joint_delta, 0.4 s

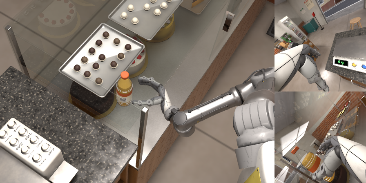R joints -40 40 -3 116 120 70 17, 280 -635 73, 91 -42 -8, -42 -91 0, 87, tips 10 -1 134, 25 102 136, 7 103 136, -11 103 132. L joints 102 34 -77 87 -110 80 -104, 642 -54 395, 0 0 -100, -100 0 0, 104, tips 9 10 133, 25 -112 135, 6 -113 135, -11 -113 131. Torso joints 911. Camera 496 131 1422, -13 -49 -86, -98 20 4

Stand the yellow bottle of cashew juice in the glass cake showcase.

R403454475573431556522511t499495500i500506500m500506500r500506500 L500498500497500499499500
